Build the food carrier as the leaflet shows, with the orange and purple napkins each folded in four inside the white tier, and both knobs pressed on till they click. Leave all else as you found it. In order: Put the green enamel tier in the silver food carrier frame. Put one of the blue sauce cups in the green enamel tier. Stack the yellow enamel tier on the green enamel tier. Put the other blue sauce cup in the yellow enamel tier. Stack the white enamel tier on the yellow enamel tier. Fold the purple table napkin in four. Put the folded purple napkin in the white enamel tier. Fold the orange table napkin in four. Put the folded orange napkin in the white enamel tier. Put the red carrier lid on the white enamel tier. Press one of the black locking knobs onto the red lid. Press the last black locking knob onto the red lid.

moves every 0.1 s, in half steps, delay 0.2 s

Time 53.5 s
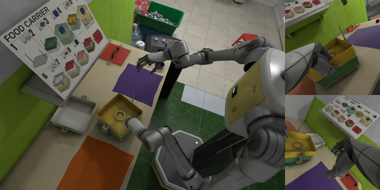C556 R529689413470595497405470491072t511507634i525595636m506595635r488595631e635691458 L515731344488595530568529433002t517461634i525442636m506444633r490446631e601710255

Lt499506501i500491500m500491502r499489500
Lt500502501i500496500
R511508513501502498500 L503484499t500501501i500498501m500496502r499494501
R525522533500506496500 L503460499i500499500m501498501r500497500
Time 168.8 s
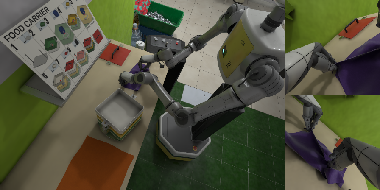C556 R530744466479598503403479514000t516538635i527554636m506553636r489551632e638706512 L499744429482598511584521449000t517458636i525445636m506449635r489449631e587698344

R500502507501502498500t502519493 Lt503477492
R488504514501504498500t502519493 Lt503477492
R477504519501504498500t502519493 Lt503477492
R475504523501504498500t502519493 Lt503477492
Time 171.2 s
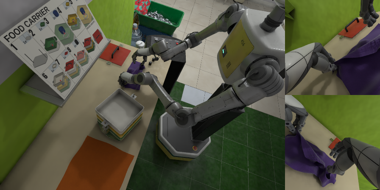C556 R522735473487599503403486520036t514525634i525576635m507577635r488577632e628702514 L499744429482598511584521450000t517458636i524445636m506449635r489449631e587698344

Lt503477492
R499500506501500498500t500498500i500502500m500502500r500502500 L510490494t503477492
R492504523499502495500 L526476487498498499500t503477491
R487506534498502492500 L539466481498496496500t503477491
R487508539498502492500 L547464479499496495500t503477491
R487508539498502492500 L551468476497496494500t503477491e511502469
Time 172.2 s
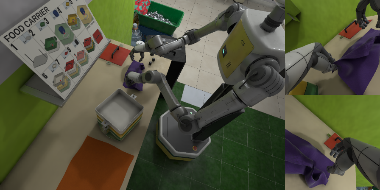C556 R518738485496600501403496523040t514523634i525578635m507579636r488579632e623698520 L513735422486599508587516453000t517458636i524445636m506448635r489449631e594701334

L539494483t503477491
R502498501500500500500 L524496491t502480493i498510496m500504498r500498500
L512498495499500497500t501492496i500501498m500495499r500492501
R501498498 Lt499505498i501488501m500486500r500485500
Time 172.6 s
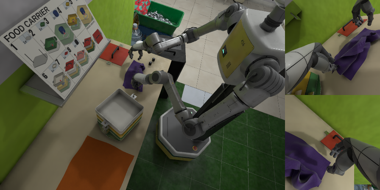C556 R517739489499600500403499523040t514523634i525578635m507579636r488579632e622697521 L523733418490599505588512454000t517458636i524445636m506448635r489449631e598702331

Lt498510499i500484501m500485500r500489500
Lt498513500i500487499m500487500r500490500
Lt499507501i500495499m500494501
Li500500499m500498500r500496500
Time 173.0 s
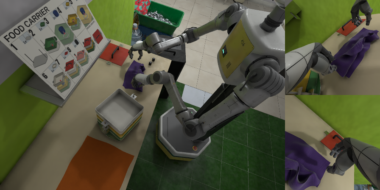C556 R517739489499600500403499523040t514523634i525578635m507579636r488579632e622697521 L523733418491599505588511454013t516463634i525433637m506435635r489435631e598702331

Li500501500
L493496505498498499500t500503500i500498500m500497500r500496500
L478488515498492496500t499506499i500494500m500493500r500493500
L464488523497490494500t500502499i500498500m500498500r500498500
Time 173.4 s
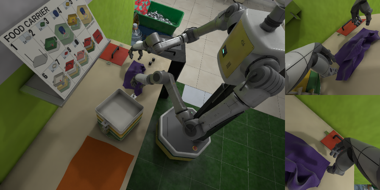C556 R517739489499600500403499523040t514523634i525578635m507579636r488579632e622697521 L523733418491599505588510454021t515468635i525431635m506431635r489431631e597702332

L457494526497490494500t499504500i500496500m500497500r500497500
L459506527497490494500t499505500i500495500m500495500r500495500e461482544
L460514525499492495500
L462520522499494497500e468482535
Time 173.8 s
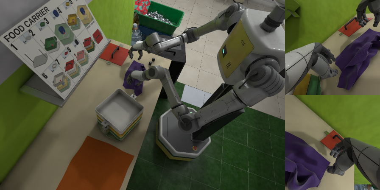C556 R517739489499600500403499523040t514523634i525578635m507579636r488579632e622697521 L515732423496600502592505461030t515473634i525426635m506426635r488426632e589699342

L465524521499494497500e463476525
L469520517498494499500e465476521
L477514512500496500500e479484520
L488508505
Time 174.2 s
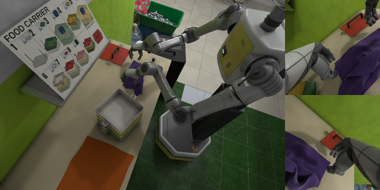C556 R517739489499600500403499523040t514523634i525578635m507579636r488579632e622697521 L506737428499600500594501465039t514477634i525422635m506421635r488421632e581694348

hold
L501498498
hold
hold
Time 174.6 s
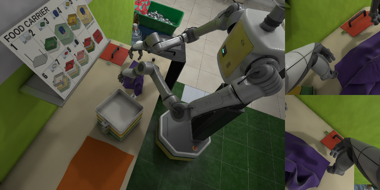C556 R517739489499600500403499523040t514523634i525578635m507579636r488579632e622697521 L504739430499600500594501466039t514477634i525422635m506421635r488421632e580694349

R500504496500506500500 L495504501500494500500
R500510493500510500500 L489510507500490500500
R499516495502508501500 L489516507500490500500
R499522495502506501500 L491524504500492500500
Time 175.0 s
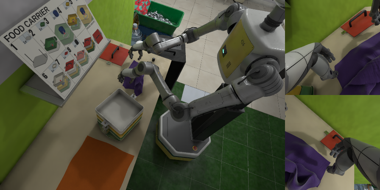C556 R517740488499600500403499526040t514523634i525578635m507579636r488579632e622698519 L503740430499600500595501469039t514477634i525422635m506421635r488421632e580694352

R500526496e496504491 L496528502
R502526497500502500500 L500530500
R501522498 L502526497
R504518498 L504520498
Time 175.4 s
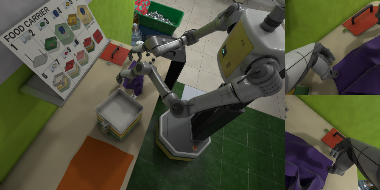C556 R516746488499600500404499530040t514523634i525578635m507579636r488579632e622699516 L501746432500600500596500474039t514477634i525422635m506421635r488421632e581694356

R502510497
L503504499
hold
Lt500502500
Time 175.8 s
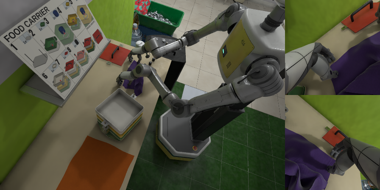C556 R516748488499600500405499530039t514523634i525578635m507579636r488579632e622699516 L501749432499600500596501473038t514476634i525422635m506421635r488421632e582694356

L501504498t500501501
L501506498t500501501
Rt500501500i500498500m500498500r500498500 Lt500500501i500502500m500501500r500502500
Rt501505500i500495500m500495500r500494500 Lt501496500i500505500m500505500r500506500
Rm500495500 Lt501495500
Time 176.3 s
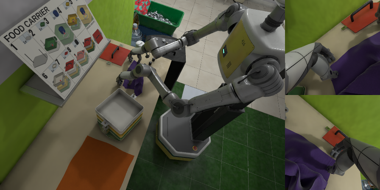C556 R516748488500600500405500530039t514523634i525578635m507579636r488579632e622699516 L501749432500600500596500473039t514477634i525422635m506421635r488421632e581694357

Ri500495500m500495500r500494500 Lt501495500i500505500m500505500r500506500
Rt501504500i500495500m500494500r500494500 Lt501495500i500505500m500505500r500506500
Ri500495500r500494500 Lt501495500i500505500m500505500r500506500
Rt501504500i500495500m500494500r500494500 Lt501494500i500505500m500505500r500506500
